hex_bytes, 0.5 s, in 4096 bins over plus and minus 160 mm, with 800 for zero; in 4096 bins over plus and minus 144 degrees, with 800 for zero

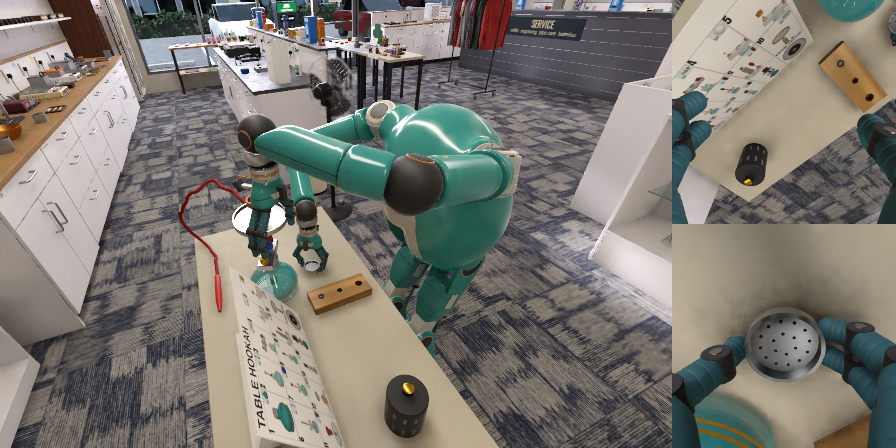R -122 798 871, -1 100 0, 97 0 -24, 50, tips 0 -34 145, 12 32 146, -12 33 146. L -154 438 581, 0 100 0, 42 0 91, 110, tips 0 64 145, 12 -63 147, -12 -63 147. Base. Camera 818, -2 58 81, 100 4 0

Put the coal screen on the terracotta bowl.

6E498F4598047FE7D8B8F800800800800800800800800800800800800800800800204800800800800800800800800800800800800
